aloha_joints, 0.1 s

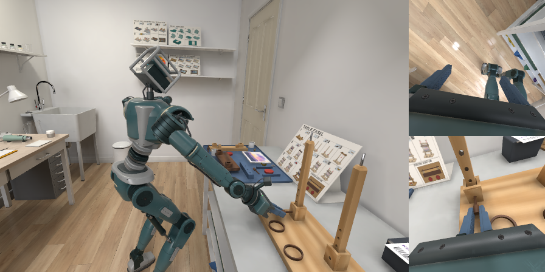R joints 70 133 -116 101 -100 -12 16, 169 -726 50, 71 -49 -51, -57 -82 1, 13. L joints 98 82 -88 128 97 -97 46, 330 332 135, 0 0 -100, 0 -100 0, 110. Torso joints 319. Base. Camera -469 -1022 514, 63 73 -28, 76 -65 3
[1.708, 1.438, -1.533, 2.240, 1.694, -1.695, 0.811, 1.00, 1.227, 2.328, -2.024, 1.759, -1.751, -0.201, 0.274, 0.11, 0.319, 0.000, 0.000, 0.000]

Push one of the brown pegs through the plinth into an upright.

[1.708, 1.438, -1.533, 2.240, 1.694, -1.695, 0.811, 1.00, 1.236, 2.298, -2.011, 1.733, -1.737, -0.184, 0.270, 0.00, 0.319, 0.000, 0.000, 0.000]
